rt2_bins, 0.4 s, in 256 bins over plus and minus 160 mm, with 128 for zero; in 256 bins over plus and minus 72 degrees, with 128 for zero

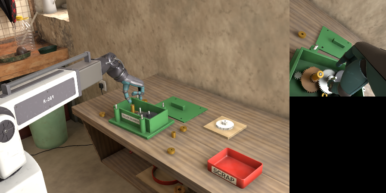R 749 82 118, 1 0 -100, 90 -44 1, 19, tips 15 21 122, 15 74 123, 6 36 87, -9 31 78, -18 32 70. Base. Camera -257 -791 743, 70 57 -42, 60 -79 -7

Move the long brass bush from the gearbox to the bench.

0 130 144 114 128 128 128 203 128 128 128 128 128 128 128 128 128 128 128 128 128 128 128 128 128 128
